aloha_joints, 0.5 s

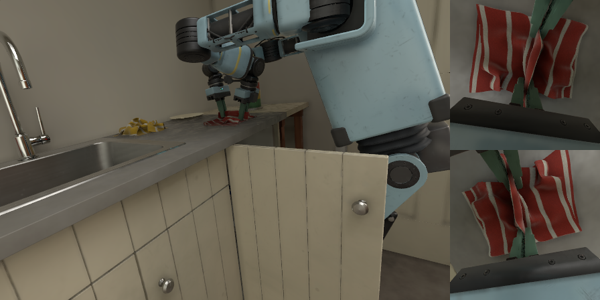R joints 107 12 -98 72 100 -85 -115, 513 -40 941, -18 2 -98, 11 99 0, 4. L joints 107 9 -103 110 64 -81 100, 415 -29 927, 34 -3 -94, -10 -100 0, 7. Torso joints 467. Base. Camera -70 836 1064, 55 -80 -26, -84 -53 -12
[1.869, 0.162, -1.803, 1.917, 1.111, -1.407, 1.737, 0.07, 1.863, 0.212, -1.715, 1.261, 1.752, -1.490, -2.002, 0.03, 0.467, 0.000, 0.000, 0.000]

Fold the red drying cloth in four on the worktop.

[1.883, 0.164, -1.784, 1.929, 1.133, -1.424, 1.736, 0.01, 1.876, 0.215, -1.704, 1.267, 1.758, -1.506, -1.997, 0.00, 0.467, 0.000, 0.000, 0.000]
